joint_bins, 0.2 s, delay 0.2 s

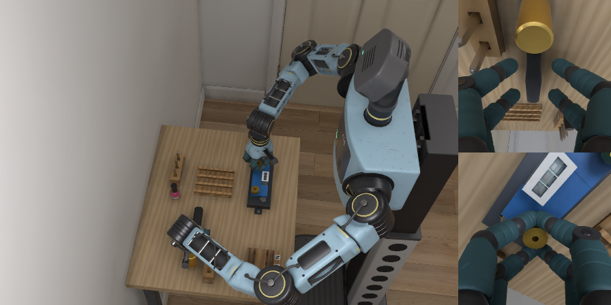R joints 30 47 -63 123 48 -92 28, 330 -150 50, 0 0 -100, 80 61 0, 0, tips 19 -3 130, 19 5 131, -19 6 131, -19 -1 129. L joints 65 41 -83 81 90 -65 -146, 516 149 74, -1 -35 -94, 100 -2 -1, 32, tips 19 24 131, 19 -24 131, -19 -24 131, -19 24 131. Torso joints 780. Base. Camera 357 877 1606, 4 -56 -82, -100 -7 0

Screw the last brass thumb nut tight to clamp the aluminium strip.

128 128 128 128 128 127 129 0 128 128 128 128 128 128 128 128 128 128 128 128 128 128 128 128 128 128 128 75 128 128 128 128 128 128 128 128 128 128 128 128 128 128 128 128
